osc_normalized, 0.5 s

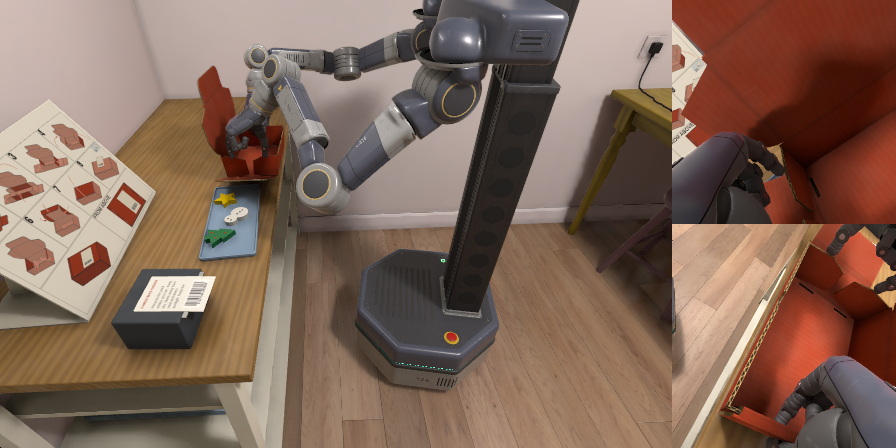R 572 -110 790, 2 -24 -97, -4 97 -24, 1, tips 15 34 123, 17 55 122, 7 46 61, -10 44 56, -22 42 51. L 547 104 850, 0 0 -100, -98 -18 0, 49, tips 15 -3 124, 15 -90 125, 7 -44 74, -10 -40 66, -22 -39 60. Base. Camera 177 931 1310, 13 -77 -63, -99 -15 -2

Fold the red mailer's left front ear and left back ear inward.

[0.000, 0.000, 0.000, 0.000, 0.000, 0.000, 1.00, 0.000, 0.000, 0.000, 0.000, 0.000, 0.000, 0.000, 0.000, 0.000, 0.000, 0.000, 0.000, 0.000, 0.000, 0.000, 0.010, -0.044, 0.019, 0.000, 0.000, 0.000, -0.01, 0.000, 0.000, 0.000, 0.000, 0.000, 0.000, 0.000, 0.000, 0.000, 0.000, 0.000, 0.000, 0.000, 0.000, 0.000, 0.000, 0.000, 0.000]
